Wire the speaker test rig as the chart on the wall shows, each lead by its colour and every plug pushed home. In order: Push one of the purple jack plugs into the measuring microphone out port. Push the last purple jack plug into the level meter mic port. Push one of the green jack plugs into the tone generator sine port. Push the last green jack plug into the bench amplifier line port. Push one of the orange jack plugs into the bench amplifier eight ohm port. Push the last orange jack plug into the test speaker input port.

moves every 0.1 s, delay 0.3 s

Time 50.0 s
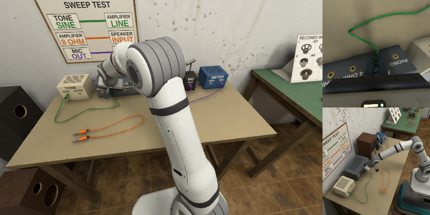C544 R428619406474584548403478486010e496532311

hold
hold
hold
R501495495500498499500
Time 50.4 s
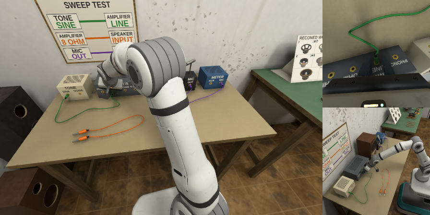C544 R428619406474584547403478486033e496531311

R501486487500494499500
R500480474500486499500
R496482462500476497500
R493487456501470496500
R491493456502467497500
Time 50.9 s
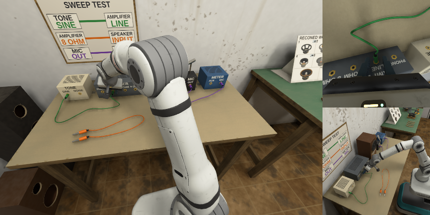C544 R428616404473584546404479483033e498530308

R490497459502466497500
R490499461502466497500
R490500462502466498500
R492500462503466498500
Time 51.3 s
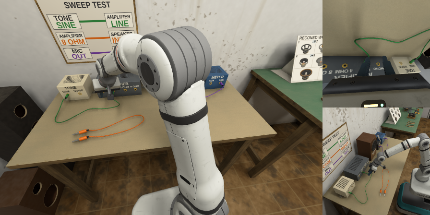C544 R425610386460585534418484446033e504525299

R492500462504466499500
R492500462504466499500
R492501461503466499500
R492502459503466500500
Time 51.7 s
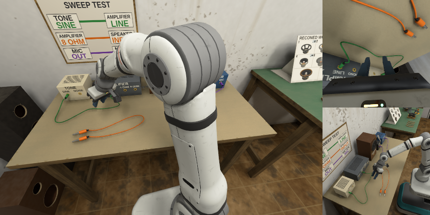C544 R422610370451586515453489412033e507523295

R492504457504467501500
R492508454504467501500
R493513458503473501500
R494515469501483501500
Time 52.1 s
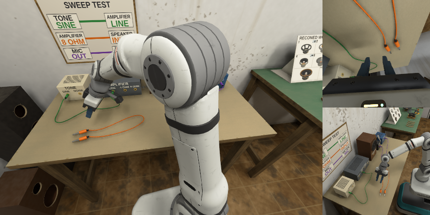C544 R418610353449586495502495400033e507522293

R497512482501492500500
R499505492
hold
hold
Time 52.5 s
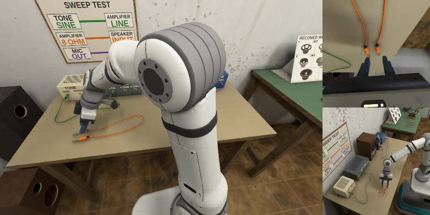C544 R415615336453586480539499408033e505522292

R500500501
hold
hold
hold
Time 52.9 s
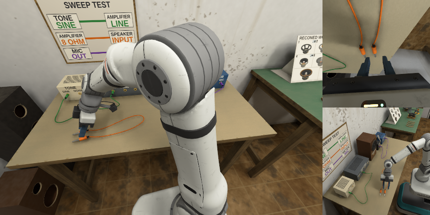C544 R415617334454586479541500409033e505522291

R500500501
hold
R500500500
hold
R500501500
R499507501
R497514501
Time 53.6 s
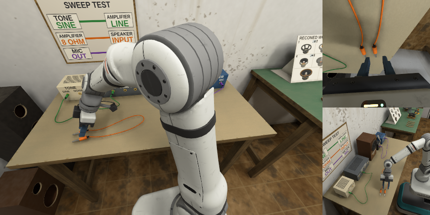C544 R415617334454586479541500409033e505522291

R495520500
R494521499
R495518499500499501500
R496514499
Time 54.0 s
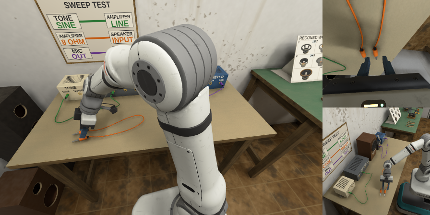C544 R414621334454586479541500409033e503523293

R498507500500500500500
hold
hold
R501500499500500500466
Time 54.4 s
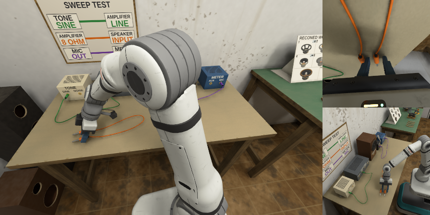C544 R412628334453586479542500409033e499525296

hold
R500500500
hold
hold
hold
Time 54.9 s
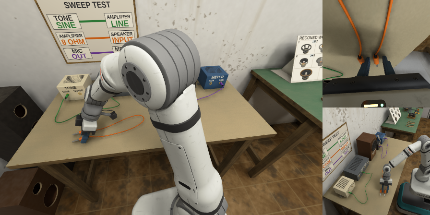C544 R412628334454586479542500409029e499525296

hold
hold
R502487503500503500500
R506473508499508500500
R516465518498518500500
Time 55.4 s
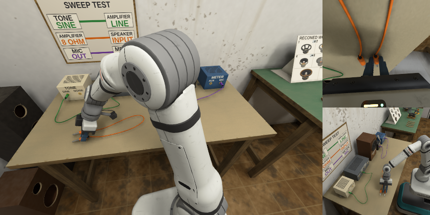C544 R412628334454586479542500409013e499525296

R524466529498527499500
R531476535498532499500
R533489536498534499500
R532498536498535500500
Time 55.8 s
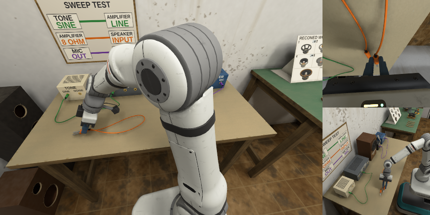C544 R417617340450586486523498403013e505523292

R532501535498535500500
R531502534498535501500
R531502534498535501500
R533502534498534501500
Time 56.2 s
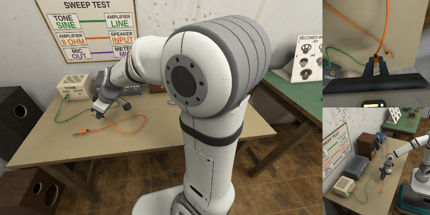C544 R430612355449586509473494404013e514520287

R533502534498534501500
R534503536498535501500
R535504539499535501500
R533507545500534502500
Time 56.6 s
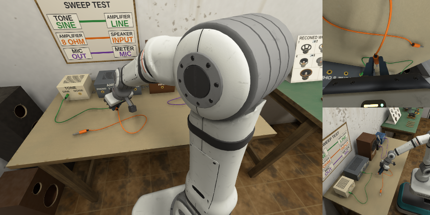C544 R444613370458585530430490429013e518519285

R527510549500531502500
R515512542500521501500
R505510531500511500500
R501506516
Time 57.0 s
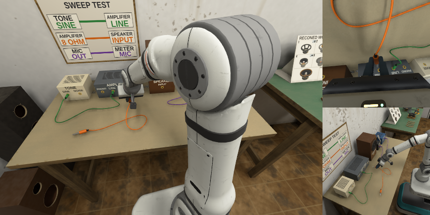C543 R458615387474585546405486472013e517520289

hold
hold
hold
R499500500
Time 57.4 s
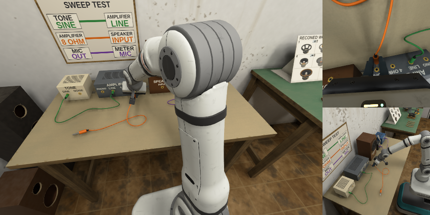C544 R461619398481585549402486486013e513523298

hold
hold
R499500499
hold
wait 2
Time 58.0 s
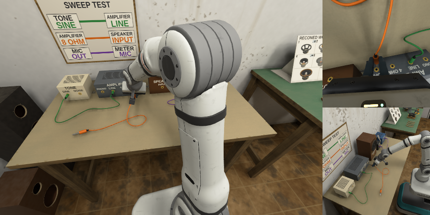C544 R461619398481585549402486486013e512523298

R502499505
R503499510501501500500
R502500512
R500499510
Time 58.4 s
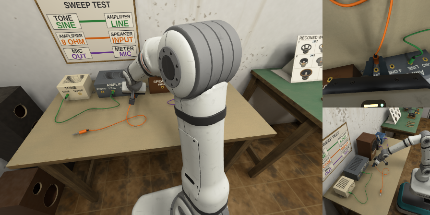C544 R460619398481585549402486486013e512523298

R500499508
R500500507
R499500507
R499500508
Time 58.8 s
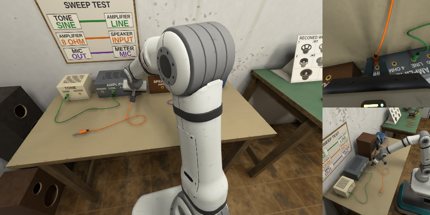C544 R461619403481585550402486487013e512523301

R499499509
R499499511
R499499513
R498499514
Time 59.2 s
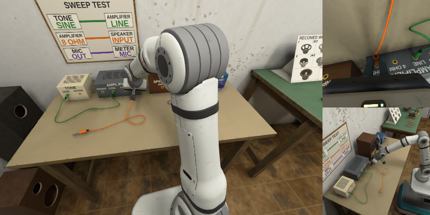C544 R461619406481585550402486487013e511524303

R498499513
R498500515
R498500513
R499500511
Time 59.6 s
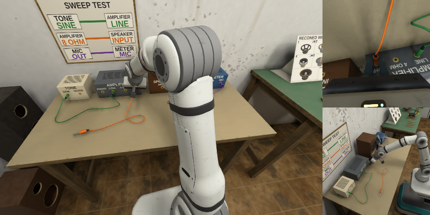C543 R460619410482586548402486487013e510526307

R499499510
hold
hold
R500499503
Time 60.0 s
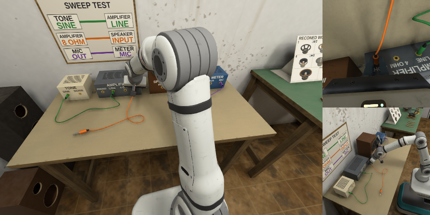C543 R460619412482586548402486487013e509527309

R500500498
R501499497
hold
hold
